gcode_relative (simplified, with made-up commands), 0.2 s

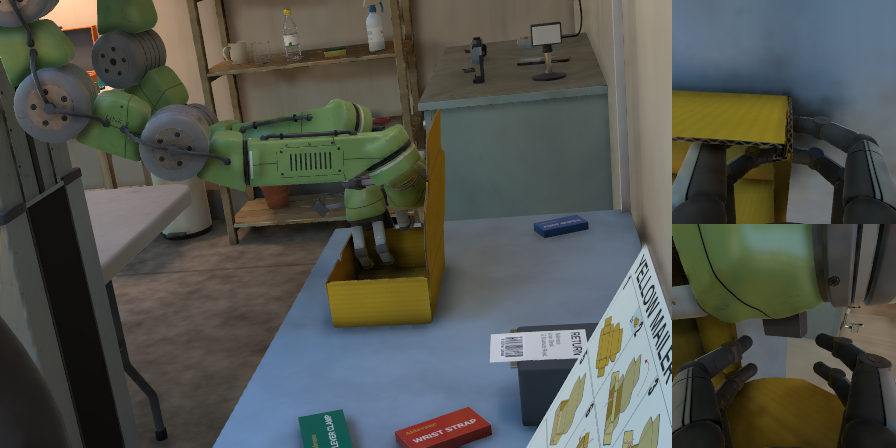R 540 149 120, 2 85 -53, -5 53 85, 69, tips 18 -42 145, 18 43 145, -18 43 145, -18 -41 145. L 469 120 10, 14 -5 -99, -1 100 -5, 6, tips 19 12 128, 18 -10 128, -18 -10 129, -18 11 128. Base. Camera 766 -1410 594, -22 93 -30, 97 19 -13

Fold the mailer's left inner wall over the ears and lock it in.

T1 G91 G1 X-0.3 Y-1.7 Z-6.6 A0.0 B0.0 C0.0 S69.7
T2 G91 G1 X0.0 Y0.0 Z0.0 A0.0 B0.0 C0.0 S0.0
